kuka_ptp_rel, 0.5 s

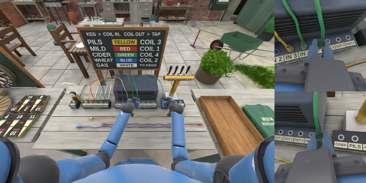R joints 8 0 105 22 -56 -28, 601 -222 166, 77 21 -60, 26 -97 0, 15. L joints -23 5 99 -1 -51 2, 601 -1 166, 74 -30 -60, -37 -93 0, 15. Torso joints 796. Base. Head 0 50. Camera 107 -1 877, 64 0 -77, 0 -100 0

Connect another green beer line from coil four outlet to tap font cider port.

R: PTP_REL {A1 6.25, A2 3.54, A3 -5.69, A4 5.73, A5 -0.69, A6 -7.69}
R: GRIP(0.0)
L: PTP_REL {A1 -11.96, A2 11.03, A3 -16.25, A4 -13.19, A5 3.45, A6 16.47}
L: GRIP(0.0)
